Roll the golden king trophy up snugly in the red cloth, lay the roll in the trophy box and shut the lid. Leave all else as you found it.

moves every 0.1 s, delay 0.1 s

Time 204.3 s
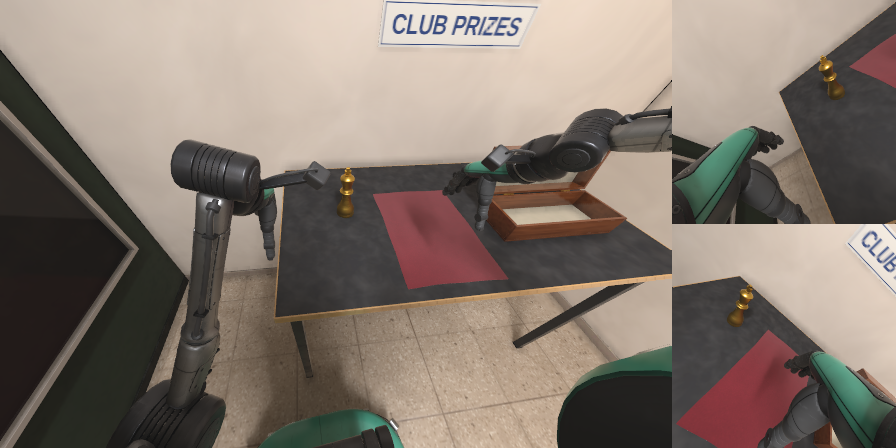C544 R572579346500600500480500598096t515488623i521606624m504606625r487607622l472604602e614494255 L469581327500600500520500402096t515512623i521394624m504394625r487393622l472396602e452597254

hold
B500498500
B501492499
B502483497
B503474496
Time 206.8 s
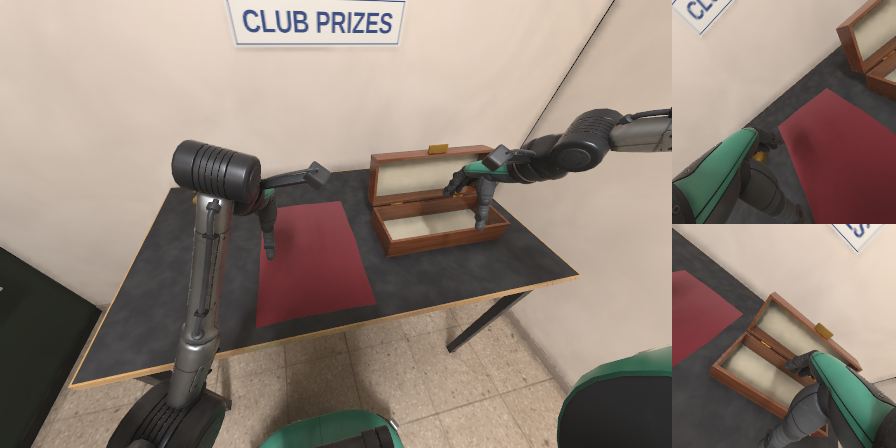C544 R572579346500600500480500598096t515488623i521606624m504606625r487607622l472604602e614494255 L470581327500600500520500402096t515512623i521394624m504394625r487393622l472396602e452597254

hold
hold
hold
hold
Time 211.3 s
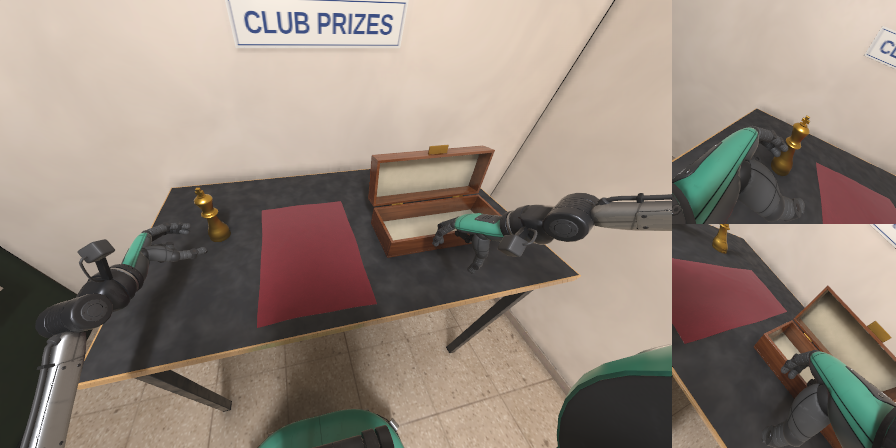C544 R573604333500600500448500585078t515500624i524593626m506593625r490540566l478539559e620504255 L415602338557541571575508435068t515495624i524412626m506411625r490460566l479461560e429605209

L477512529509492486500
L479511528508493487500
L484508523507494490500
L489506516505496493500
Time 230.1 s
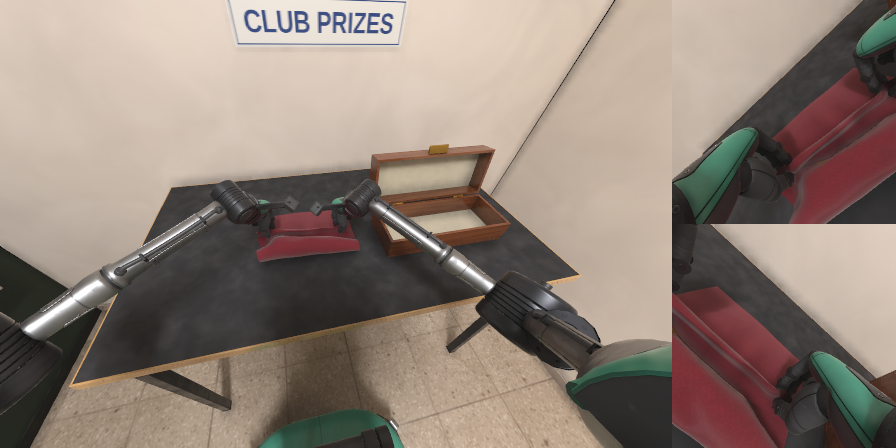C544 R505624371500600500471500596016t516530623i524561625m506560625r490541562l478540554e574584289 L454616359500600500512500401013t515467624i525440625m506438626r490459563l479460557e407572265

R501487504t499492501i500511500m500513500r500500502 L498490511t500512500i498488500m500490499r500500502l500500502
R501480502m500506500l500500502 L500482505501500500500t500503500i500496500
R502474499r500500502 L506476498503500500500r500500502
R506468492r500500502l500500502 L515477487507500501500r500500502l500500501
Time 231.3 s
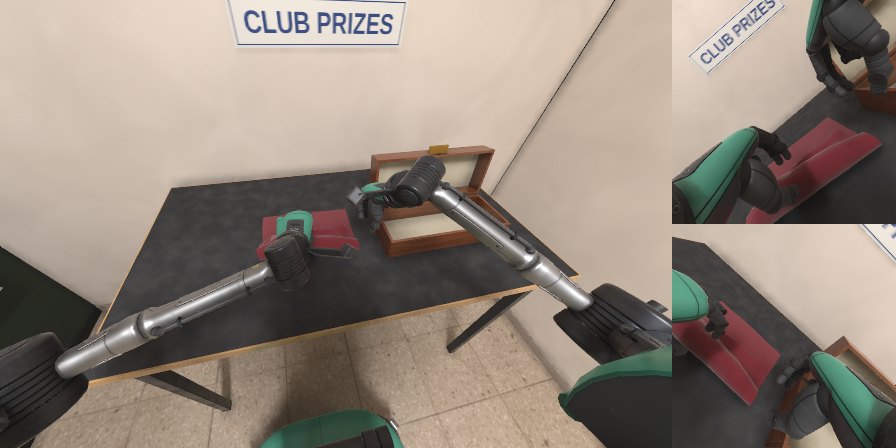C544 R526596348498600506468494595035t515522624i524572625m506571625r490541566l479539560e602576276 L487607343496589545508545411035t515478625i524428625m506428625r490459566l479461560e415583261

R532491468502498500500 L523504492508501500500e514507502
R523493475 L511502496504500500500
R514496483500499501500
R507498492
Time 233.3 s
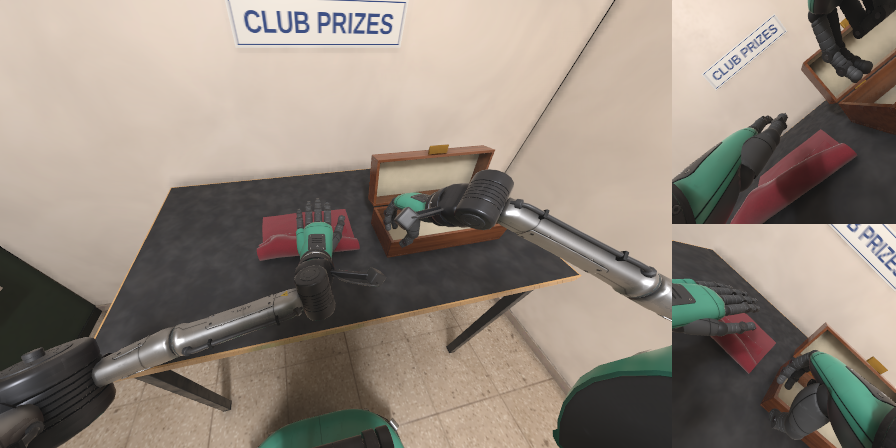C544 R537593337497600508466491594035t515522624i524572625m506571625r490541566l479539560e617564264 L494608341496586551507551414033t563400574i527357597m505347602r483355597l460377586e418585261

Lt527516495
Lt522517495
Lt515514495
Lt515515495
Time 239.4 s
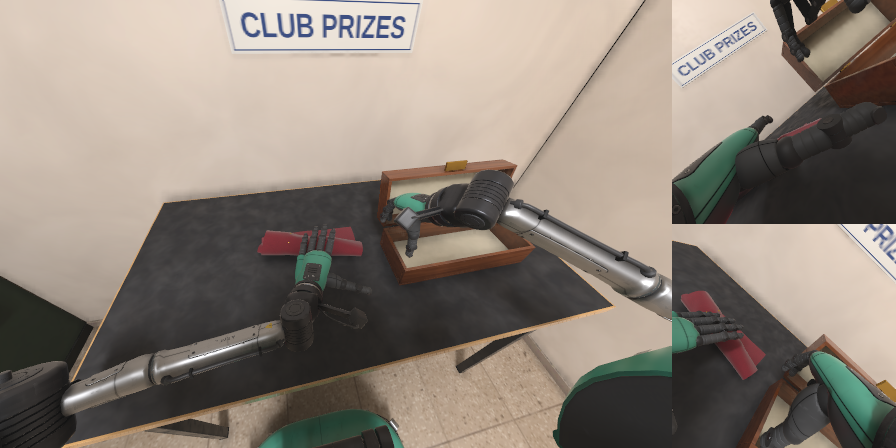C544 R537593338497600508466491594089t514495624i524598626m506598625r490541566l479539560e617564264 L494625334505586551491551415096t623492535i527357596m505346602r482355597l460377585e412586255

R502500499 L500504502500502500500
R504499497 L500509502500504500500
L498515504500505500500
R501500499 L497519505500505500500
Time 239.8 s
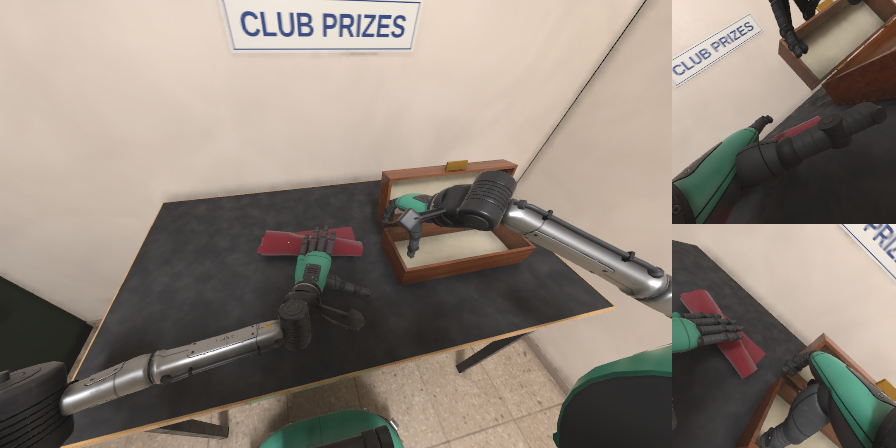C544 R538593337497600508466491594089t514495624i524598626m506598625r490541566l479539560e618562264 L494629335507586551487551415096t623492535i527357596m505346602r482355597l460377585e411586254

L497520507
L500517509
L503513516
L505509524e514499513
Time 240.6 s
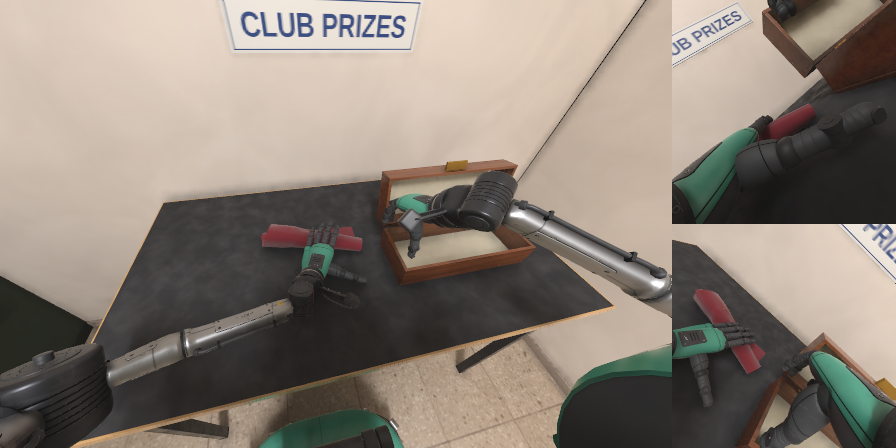C544 R538593337497600508466491594089t514495624i524598626m506598625r490541566l479539560e618562263 L497638354508586551485552416096t623492535i527357596m505346602r482354596l460376584e421586262

L507504536
L507504536m500501501e525492518
L508504536e528490518
L507504537499501500500
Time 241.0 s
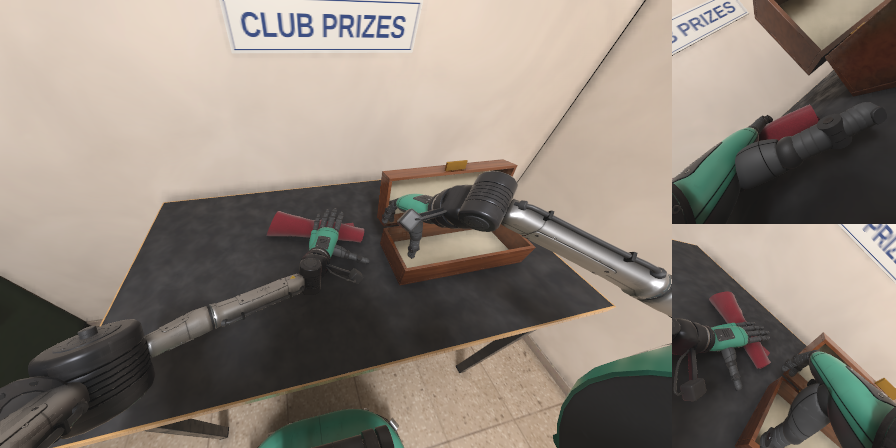C544 R538593337497600508466491594089t514495624i524598626m506598625r490541566l479539560e618562264 L499637369508585551485552416096t623492535i527356596m505346602r483355597l460376584e432583269

L508502536
L507501535
L507497532
L505492527
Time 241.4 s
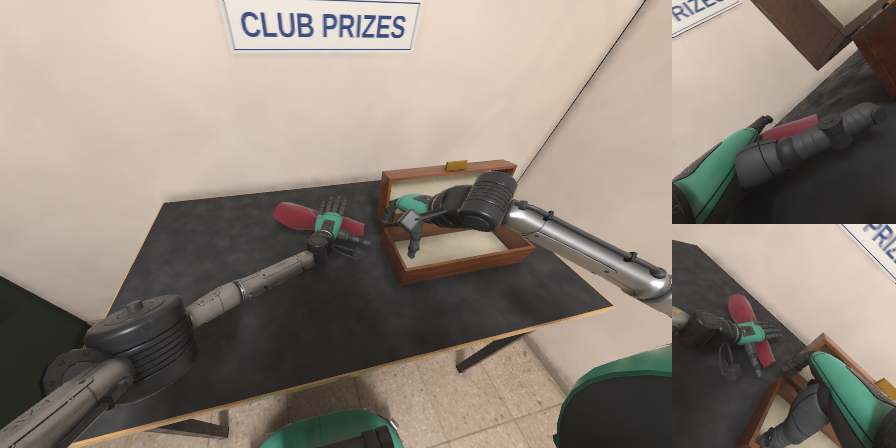C544 R538593337497600508466491594089t514495624i524598626m506598625r490541566l479539560e618562263 L502637383509586550484551416096t623492535i527357596m505347602r482355597l460377585e446578275

L502484517
L498477506
L489477492e465496502
R499499500 L479481480e451499496
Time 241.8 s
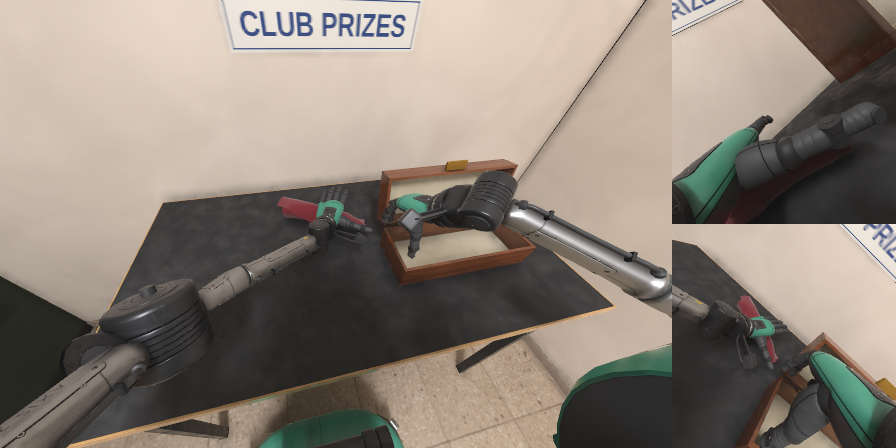C544 R538593337497600508466491594089t514495624i524598626m506598625r490541566l479539560e618562263 L501628386509586551485552416096t623492535i527357596m505347602r482355597l460377585e443574277

R493501502500503500500 L470487469e442503488
R484503504501506500500 L464491463e440504481
R471506507502511500500 L461495459e442503476
R460507511503515500500 L460494459499500500500e446500473
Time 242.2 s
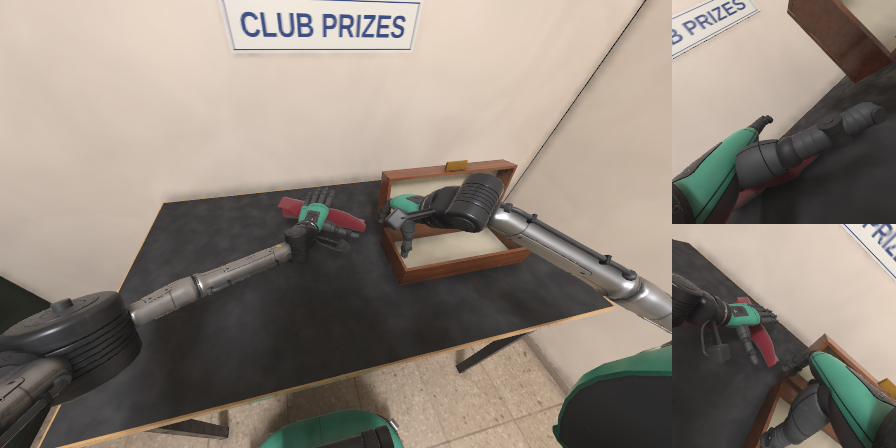C544 R532595339497600509475490596089t514495624i524598626m506598625r490541566l479539560e611571268 L488624372509585551485552416096t623492535i527357596m505347602r482355597l460377585e419575270

R452508513504517500500 L460494459e450496470
R450509516504518500500 L460495459e454494468
R454508524504517500500 L460494459e457491465
R460508532503514500500 L460494459e460489463
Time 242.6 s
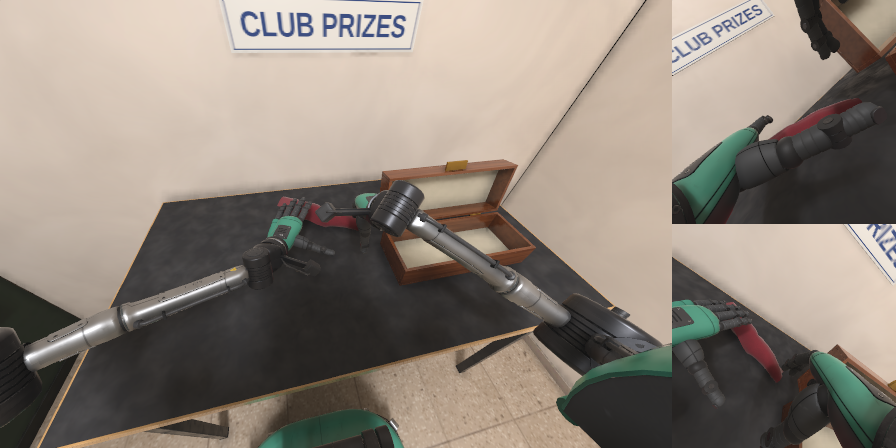C544 R512598346500599514499486599089t514495624i524598626m506598625r490541566l479539560e586585282 L471621355509586551485552416096t623492535i527357596m505347602r482355597l460377585e400573256

R467508540503512500500 L460493460e463485461
R471509546503511500500 L461494460499499500500e466483460
R473508549503510500500 L461494460e469480458
R474508549503510500500 L461495459e471477456
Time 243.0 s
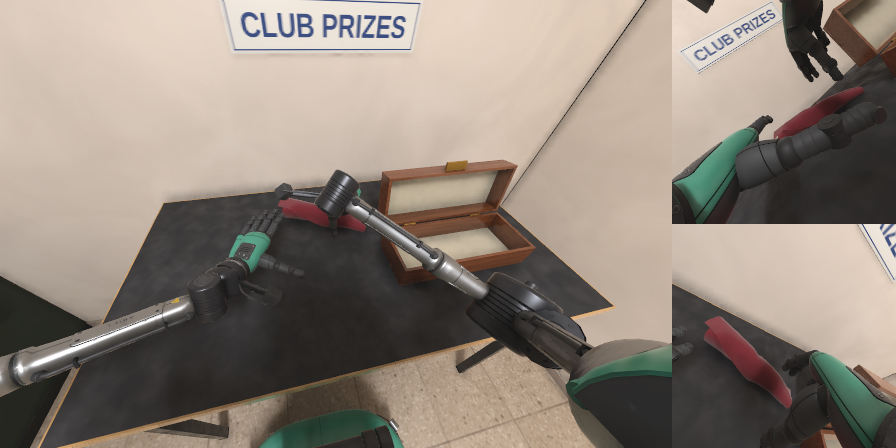C544 R499602364503598517515483597089t514495624i524598626m506598625r490541566l479539560e566584291 L455619338508586551485551415096t623492535i527357596m505347602r482355597l460377585e385567239

R474508547503509500500 L460494459e475472454
R476508543502508500500 L461494460
R483505533502507501500 L463493462
R490504522502505501500 L466495464500500499500
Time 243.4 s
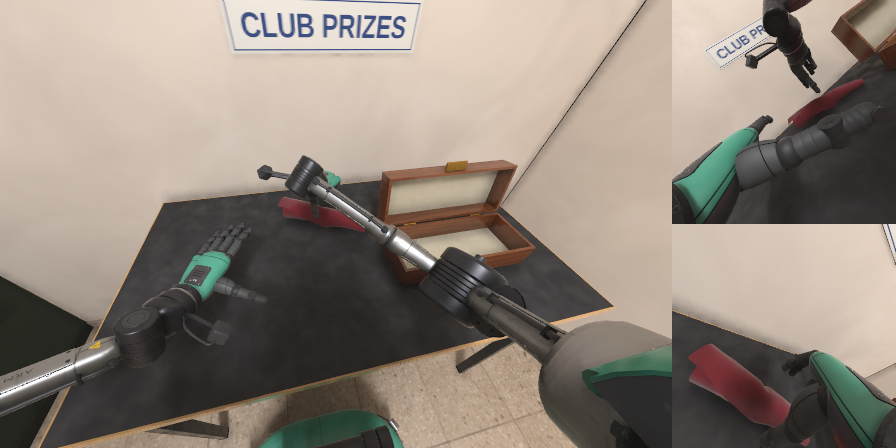C544 R489605382506598519526480594089t514495624i524598626m506598625r490541566l479539560e548577297 L439616321508586551485551415096t623492535i527357596m505347602r482355597l460377585e377555220

R496502511 L474496472
R499501504 L483498482
L491499492
hold
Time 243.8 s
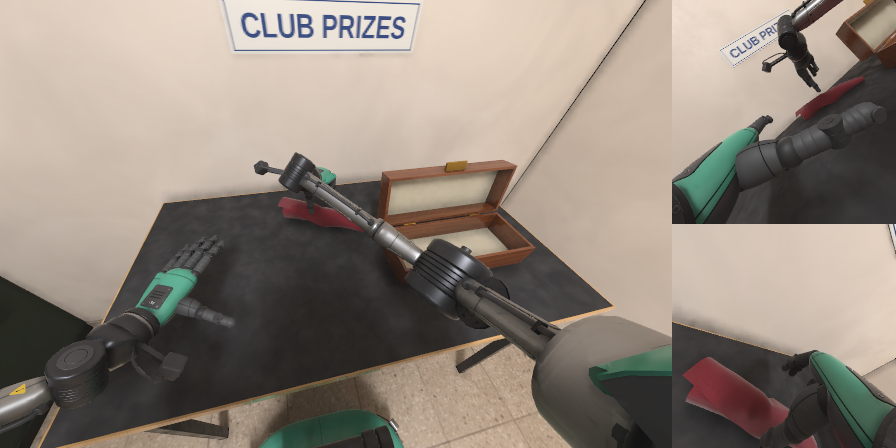C544 R488605385506598520528479594089t514495624i524598626m506598625r490541566l479539560e544575298 L431615313509586551486552416096t623492535i527357596m505347602r482355597l460377585e375546211

hold
hold
R501505500t501503500i500498500m500497500
R501511501500499500500t501505500i500496500m500495500
R501520502500498500500t500505500i500496500m500495500
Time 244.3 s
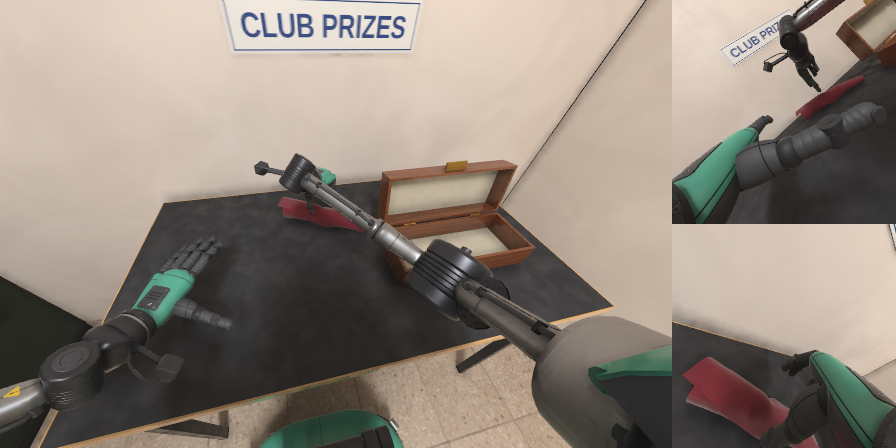C544 R488607385505598520528479594086t515496624i524597626m506597625r490541566l479539560e545576298 L431615313509586551486551415096t623492535i527357596m505347602r482355597l460377585e375546211

R501526503500497500500t500505500i500496500m500495500
R501529502t500505500i500496500m500495500
R501527501500499500500t500505500i500496500m500495500
R500521500t500505500i500496500m500495500
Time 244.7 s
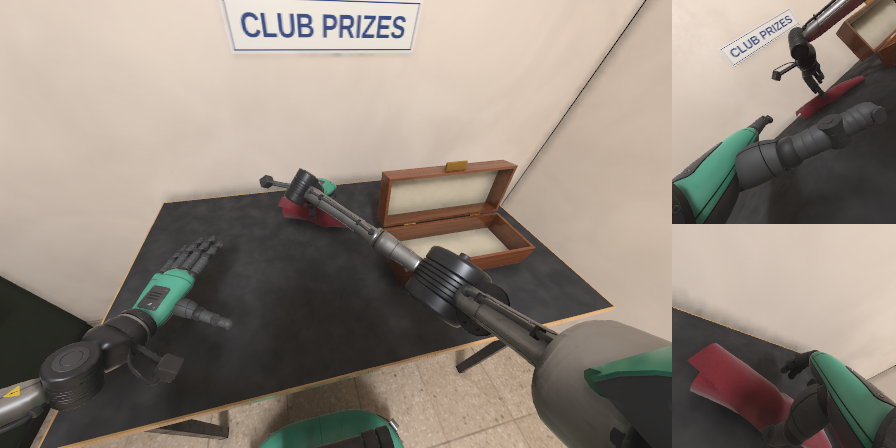C544 R488618386505598520525480595073t515503624i524592626m506590625r490541566l479539560e545579295 L431615313509586551486551415096t623492535i527357596m505347602r482355597l460377585e375546211

R500514500t500505500i500496500m500495500
R500508500t500505500i500496500m500495500
R500504500t500505500i500496500m500495500
Rt500504500i500496500m500495500
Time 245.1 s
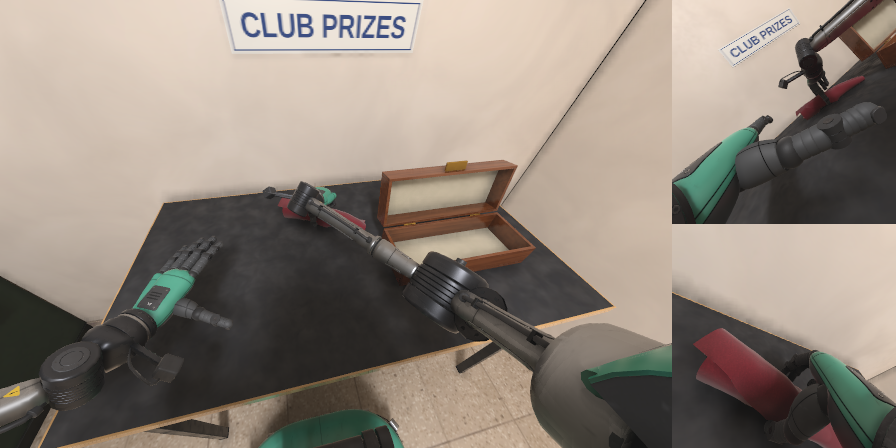C544 R488623386505598520525480595062t515509624i524587626m506584625r490541566l479539560e544580295 L431615313509586551486551415096t623492535i527357596m505347602r482355597l460377585e375546211

R500501500t500504500i500496500m500495500
Rt500504500i500496500m500495500
Rt500504500i500495500m500495500
R500500500t500504500i500495500m500495500
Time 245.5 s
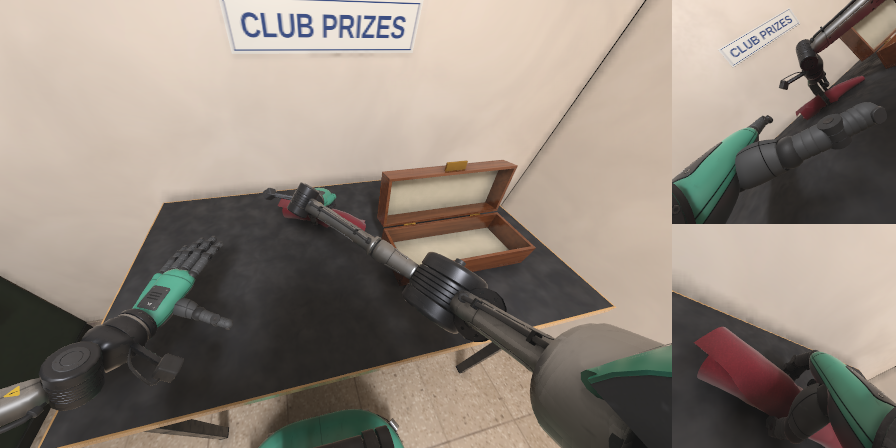C544 R488624386505598520525479595052t515513624i524582626m506578625r490541566l479539560e544580295 L431615313509586551486551415096t623492535i527357596m505347602r482355597l460377585e375546211

Rt500504500i500495500m500495500
Rt500504500i500495500m500495500
R500500500t500504500i500495500m500495500
R500501499t500504500i500494500m500495500
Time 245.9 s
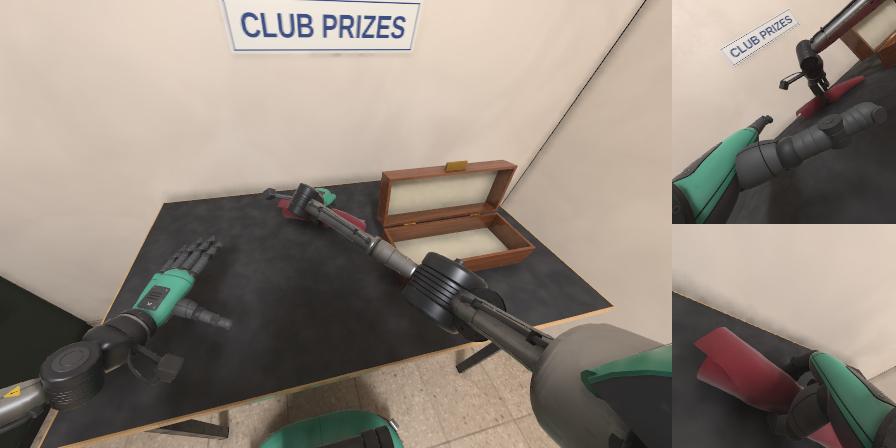C544 R488624386505598520525479595041t515518624i524576626m506572625r490541566l479539560e544580295 L431615313509586551486551415096t623492535i527357596m505347602r482355597l460377585e375546211

Rt500504500i500494500m500495500
Rt500504500i500494500m500495500
Rt500504500i500494500m500495500
Rt500505500i500494500m500495500
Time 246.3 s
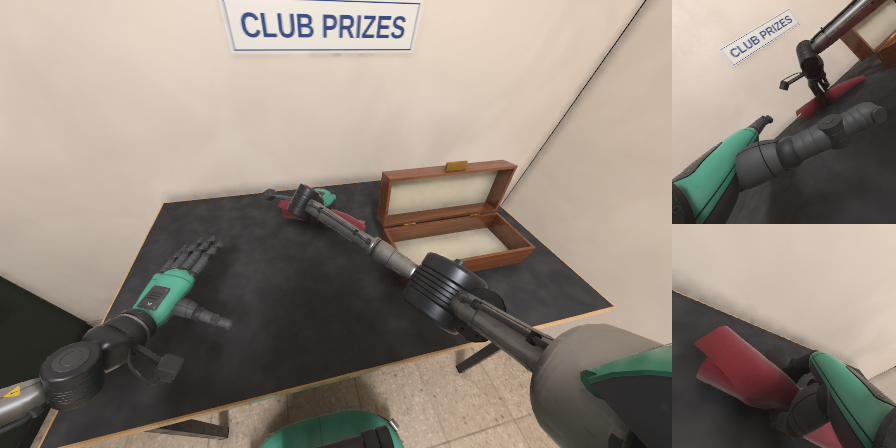C544 R488624386505598520525479595031t515522624i524568626m506567625r490541566l479539560e544580295 L431615313509586551486551415096t623492535i527357596m505347602r482355597l460377585e375546211

Rt500505500i500494500m500495500
Rt500506500i500493500m500494500
Rt500502499i500492499m500493499
R500499500i500490499m500493499
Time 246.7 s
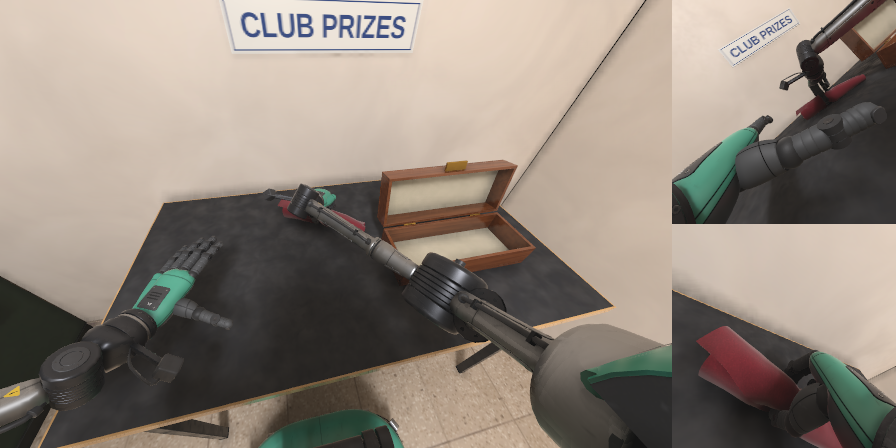C544 R488624386505598520525479595027t515522625i524565627m506563627r490541566l479539560e544580295 L431615313509586551486551415096t623492535i527357596m505347602r482355597l460377585e375546211

R500496500t500503499i499490499m500492499
R500489500i499491499m500493499
R500482500t501504500i499496499m500492499
R500475500i499497498m500492498e506494506
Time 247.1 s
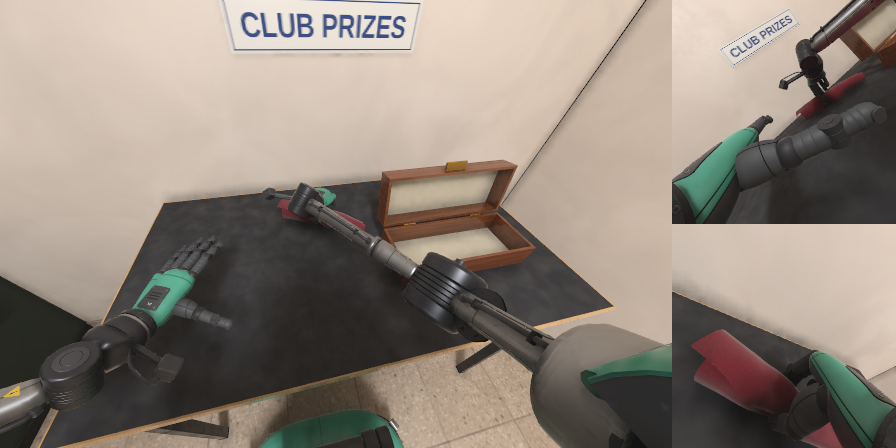C544 R488622386505598520525479595026t514517625i525559627m507558627r490541566l479539560e544579295 L431615313509586551486551415096t623492535i527357596m505347602r482355597l460377585e375546211

R500471500m500491498
R500475500t500511498i499493498m499495497r500500499l500500499
R500483499t501517497i498490498m499493496r500500497l500500498
R501491500t501522496i498488497m499491495l500500497
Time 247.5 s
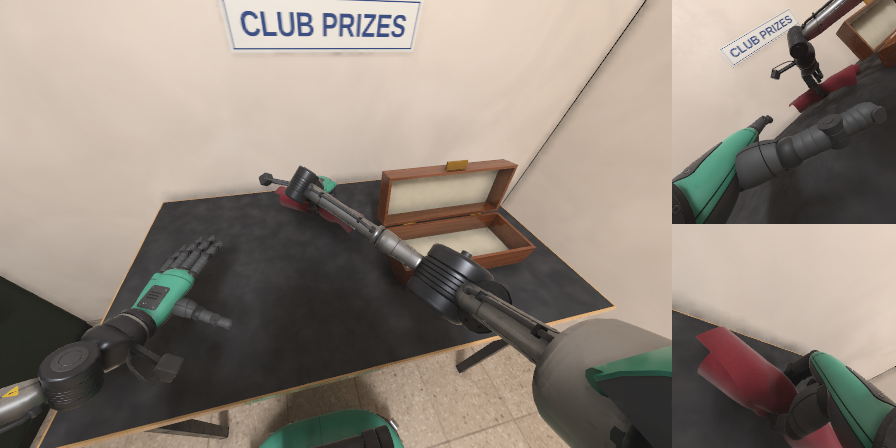C544 R488611386505598520525479595026t515516625i524558626m507556627r490541566l479539559e546577297 L431614313509586551486551415096t623492535i527357596m505347602r482355597l460377585e375546211

Rr500500497l501500497
Rt501519496i498490496m499492496r500500497
Rl501501497
Rr500500497
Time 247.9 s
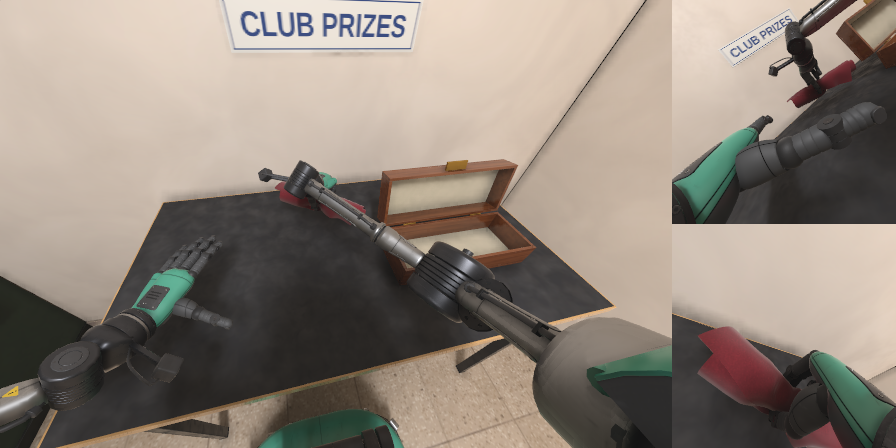C544 R488610386505598520525479595017t515522624i524555626m507553625r491541562l479539556e546576297 L431614313509586551486551415096t623492535i527357596m505347602r482355597l460377585e375546211

R500499499i498491497l500500498
Rr499500497l500500498
Rl500500498
R500497497500499500500r500501497l500501498
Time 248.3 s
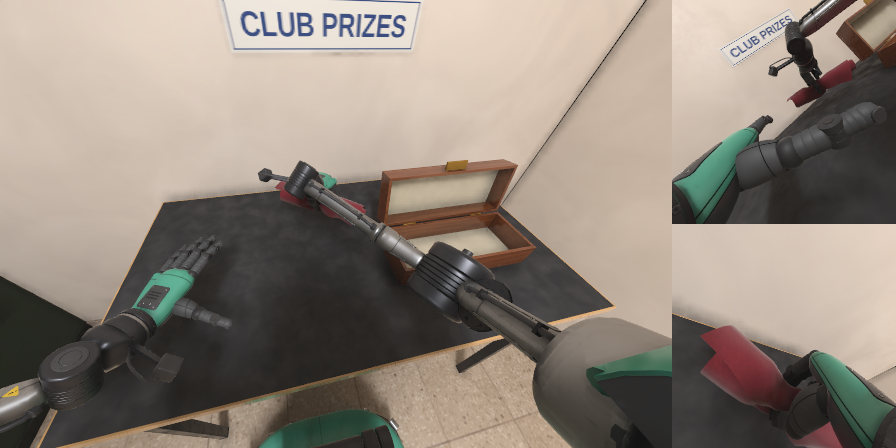C544 R488610386505598520525479595016t515523624i524555626m507553625r490541559l479540553e546577297 L431614313509586551486551415096t623492535i527357596m505347602r482355597l460377585e375546211

R500493490m499493497r500501498
R501488480500498500500l500501499
R502481468500497500500t502516497r500501499l500501499
R504476459499496500500i498491497
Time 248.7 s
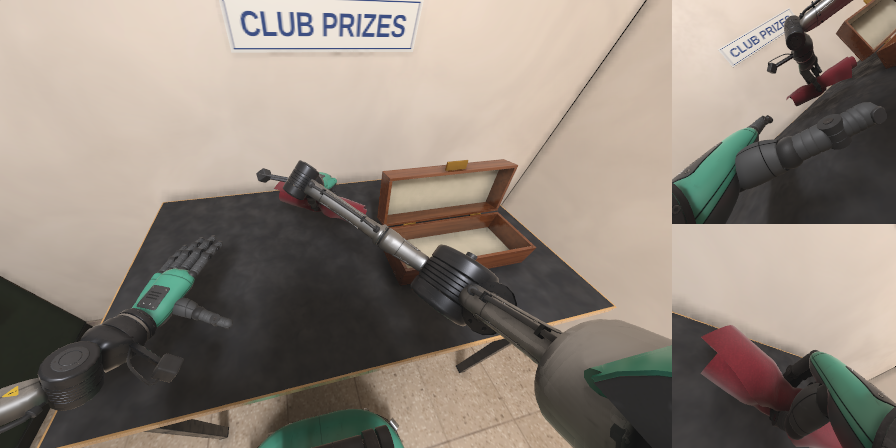C544 R489607380505598520523479595015t515523624i524554626m506552625r490542557l479541551e551580295 L431615313509586551486551415096t623492535i527357596m505347602r482355597l460377585e375546210

R507474454499495500500r500501499e524510493
R512477453499494500500t501517497l500501500e529508492
R520480454498493500500i498490497
R528483456498492500500m499494497
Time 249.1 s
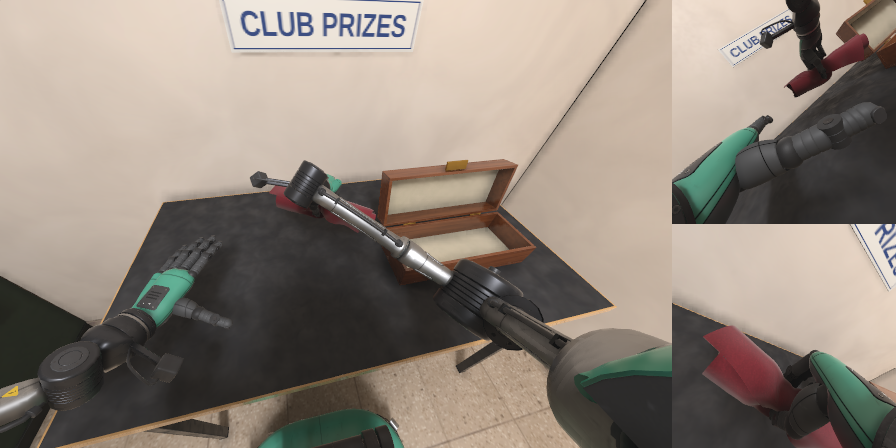C544 R493597361503598521516479597015t515523624i524554626m506551625r490543556l478542551e563584292 L431614313509586551486551415096t623492535i527357596m505347602r482355597l460377585e375546211

R534486459498491499500t502517496m499493497
R539489466498491499500
R544492477498492500500m500493497
R549495489498493500500e552490479
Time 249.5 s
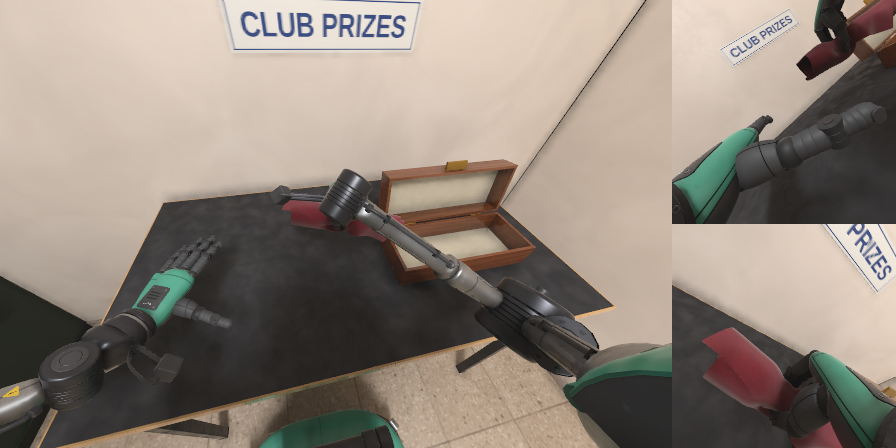C544 R507591346500598519503481598015t514523624i525554626m505551625r490543556l478542551e582586284 L431615313509586551486551415096t623492535i527357596m505347602r482355597l460377585e375546211

R553497500498495499500e553484477
R555499506499495499500e552479474
R556499508499495500500
R556500509499496500500
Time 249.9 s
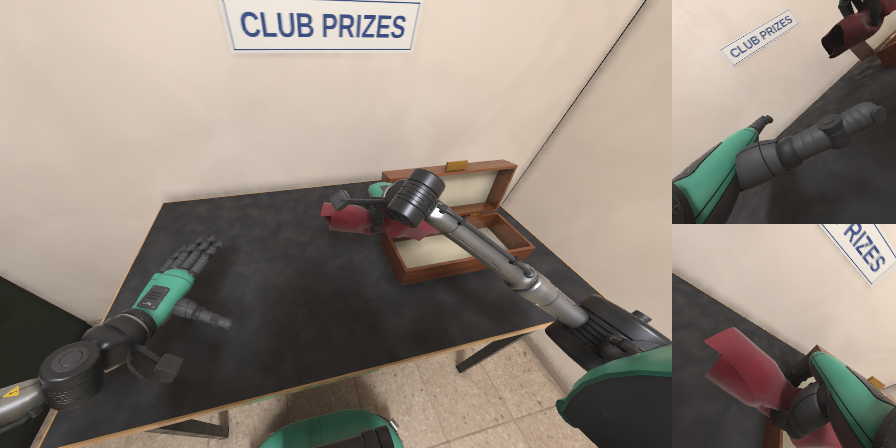C544 R529591346499598518495482598015t514523624i525554626m506551625r490543556l478542551e604577273 L431615313509586551486551415096t623492535i527357596m505347602r482355597l460377585e375546211

R556499509499496500500
R555499508499496500500
R554499508499496500500
R552499509499495500500
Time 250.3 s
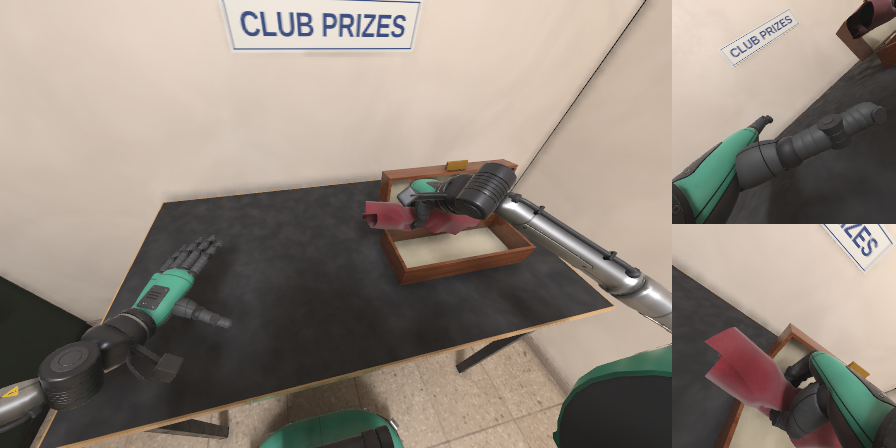C544 R553591350498599516489484598015t515523624i525554626m506551625r490543556l478542551e620561259 L431614313509586551486551415096t623492535i527357596m505347602r482355597l460377585e375546211

R553498509500495500500e512487472
R554498509500496500500
R554499508500496499500
R547498508500497499500
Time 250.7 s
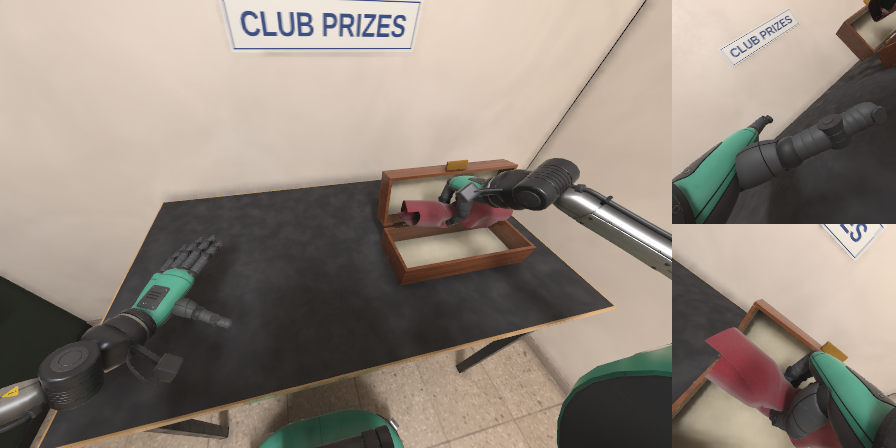C544 R575591354496599515483484597015t515523624i525554626m506550625r490543556l478542551e623560249 L431614313509586551486551415096t623492535i527357596m505347602r482355597l460377585e375546211

R534499506500498499500
R520499503
R509499501500499500500
hold
